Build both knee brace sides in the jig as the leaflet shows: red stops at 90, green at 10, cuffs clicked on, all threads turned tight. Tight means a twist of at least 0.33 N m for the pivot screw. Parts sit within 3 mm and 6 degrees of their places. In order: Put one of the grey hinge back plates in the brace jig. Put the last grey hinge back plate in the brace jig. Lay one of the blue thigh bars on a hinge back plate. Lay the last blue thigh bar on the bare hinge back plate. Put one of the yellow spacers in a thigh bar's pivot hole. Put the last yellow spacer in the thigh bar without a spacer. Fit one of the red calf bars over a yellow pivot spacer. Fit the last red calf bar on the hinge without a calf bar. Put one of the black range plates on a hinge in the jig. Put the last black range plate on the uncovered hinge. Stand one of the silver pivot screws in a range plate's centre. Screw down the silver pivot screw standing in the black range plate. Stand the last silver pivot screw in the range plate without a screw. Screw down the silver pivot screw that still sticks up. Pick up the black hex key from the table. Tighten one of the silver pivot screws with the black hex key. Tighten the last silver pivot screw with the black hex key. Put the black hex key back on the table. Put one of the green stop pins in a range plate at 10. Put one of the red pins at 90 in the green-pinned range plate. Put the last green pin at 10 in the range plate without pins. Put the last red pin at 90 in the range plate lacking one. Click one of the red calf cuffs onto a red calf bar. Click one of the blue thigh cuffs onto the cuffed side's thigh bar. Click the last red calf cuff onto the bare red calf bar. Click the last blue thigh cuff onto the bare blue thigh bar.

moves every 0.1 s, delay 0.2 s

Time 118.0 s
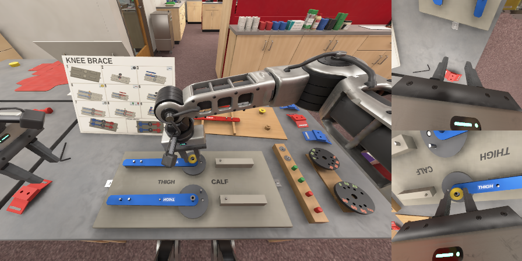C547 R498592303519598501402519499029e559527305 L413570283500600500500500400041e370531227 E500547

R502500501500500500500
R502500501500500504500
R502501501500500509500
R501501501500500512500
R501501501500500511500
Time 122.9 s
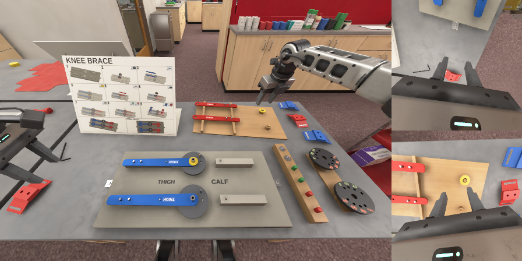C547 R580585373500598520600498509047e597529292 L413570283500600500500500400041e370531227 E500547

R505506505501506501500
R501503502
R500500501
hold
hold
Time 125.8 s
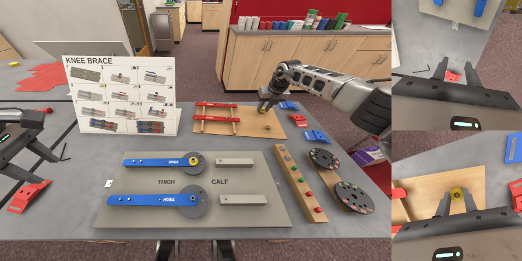C547 R583600377501598521600500497030e592536295 L413570283500600500500500400041e370531227 E500547

R500484500
R498475498
R490472487498494500500
R479476474496487499500
R468485462495481499500
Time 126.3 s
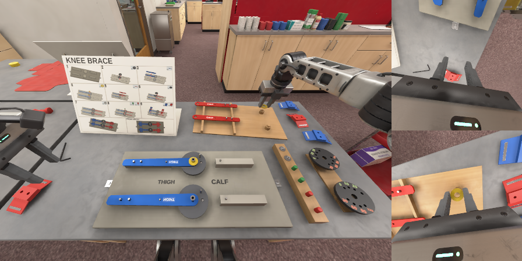C547 R581591375501598520600499500030e595532293 L413570283500600500500500400041e370531227 E500547

R461495454494477499500
R459500450494476499500e516495488
R458501449494475500500e511494492
R457501448494475501500e507498494
R457501448494475501500
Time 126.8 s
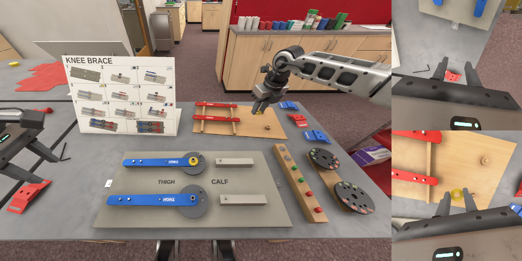C547 R561586351497599511592499540030e605528286 L413570283500600499500499400041e370531227 E500547

R457501449494474502500
R457501449495474502500
R457501449495475503500
R457501449495475503500
R457501449495474504500
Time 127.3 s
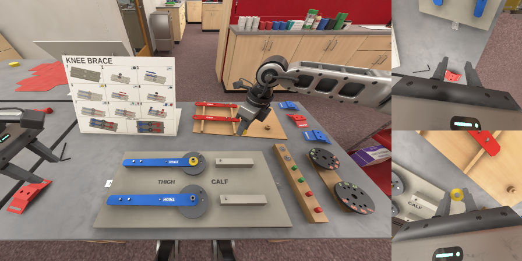C547 R538587323492600499563506577030e605529287 L413570283500600500500500400041e370531227 E500547

R457500449496474505500e483501513
R458500449497475505500
R458500449497476505500
R458500450496476506500
R459501452497476507500
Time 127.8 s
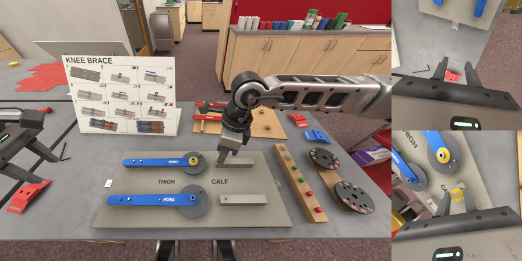C547 R515587296487598488520515597030e594530294 L413570283500600500500500400041e370531227 E500547

R465504458498480506500
R473506467498484505500
R482507479498490504500
R491507489499495502500
R496504496500498501500
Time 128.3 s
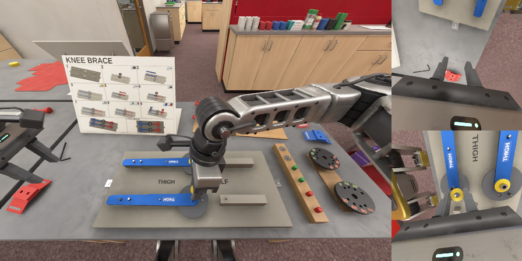C547 R498589276484596479485519597030e578536301 L413570283500600500500500400041e370531227 E500547

hold
hold
R501500500
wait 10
R500502500500500501500
R500504499500500502500
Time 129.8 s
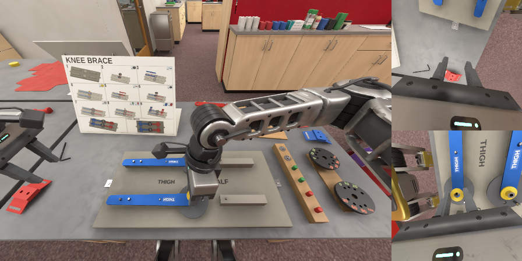C547 R497590275483596478483519597030e577537301 L413570283500600500500500400041e370531227 E500547

R500505499
R500505500
R500503498
R500501496
hold
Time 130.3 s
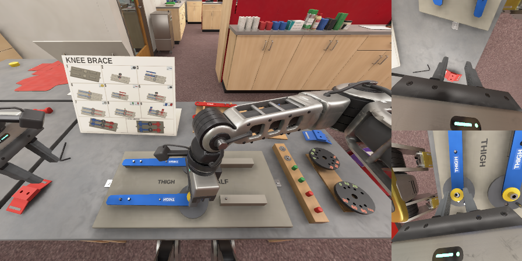C547 R497592274481596478483518597030e579538300 L413570283500600500500500400041e370531227 E500547

R500500499501500501500
R500500499505500501500
R500500499509500502500
R500500499512499502500
R500501500511500502500
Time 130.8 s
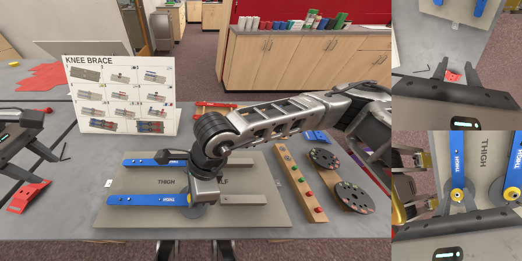C547 R498592273480597486482511598030e578537300 L413570283500600500500500400041e370531227 E500547

R500501500507500501500
R500501501
hold
R500501500
hold
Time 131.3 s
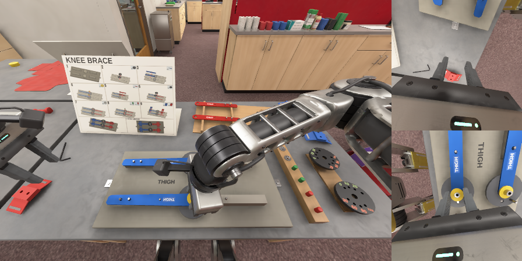C547 R498593274478597497482499598030e577536301 L413570283500600500500500400041e370531227 E500547

hold
R500503501
R500505501
R500507500
R500507500
hold
R500502500
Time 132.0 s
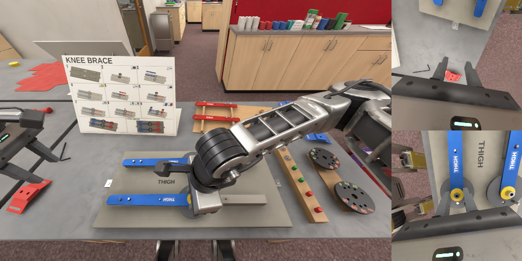C547 R498595274478597496482500598030e577538301 L413570283500600500500500400041e370531227 E500547

hold
hold
R500502500500500500511
hold
hold
hold
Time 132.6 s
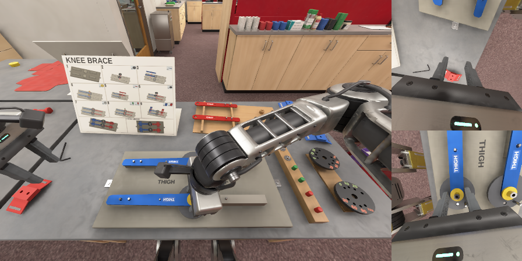C547 R497596274478597497482499598041e577538301 L413570283500600500500500400041e370531227 E500547

R500498500
R500495500
R500486500
R500474500e499481502
R503474513500501499500
R508484536499503497500
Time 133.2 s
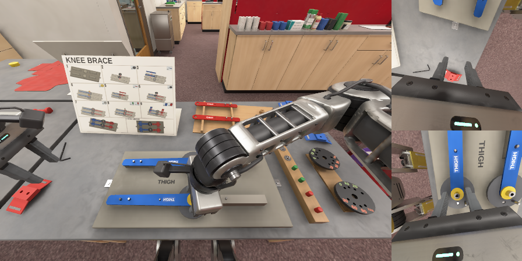C547 R497591274478597497482499598041e577534301 L413570283500600500500500400041e370530227 E500547

R513494553499505496503
R515499559500505496500
R515500560500505495500
R515500561500506495500
R515500561500506495500
